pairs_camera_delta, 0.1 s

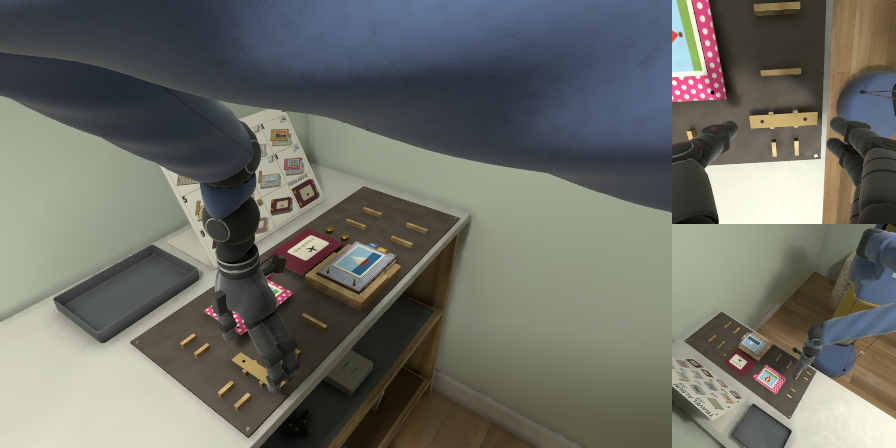R -137 214 732, 2 85 52, 73 35 -59, 118, tips 0 -72 177, 15 69 178, -15 70 178. Base. Camera 633, 0 -85 -53

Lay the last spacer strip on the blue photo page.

position x=+0 y=+7 z=+5 rotation rx=-0.3 ry=-0.1 rz=+0.4 grip=+1 index index_x=+0 index_y=+0 index_z=+0 middle middle_x=+0 middle_y=+0 middle_z=+0 | base forward=+0 left=+0 turn_left=+0.0
